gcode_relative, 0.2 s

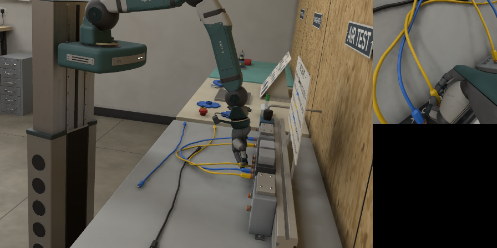R 608 56 47, 53 -47 -71, -26 70 -66, 0, tips 19 36 105, 19 58 107, 5 41 64. Base. Camera 978 -1271 582, -39 88 -28, 90 43 9

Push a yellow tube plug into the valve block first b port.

G91 G1 X6.9 Y-0.1 Z0.8
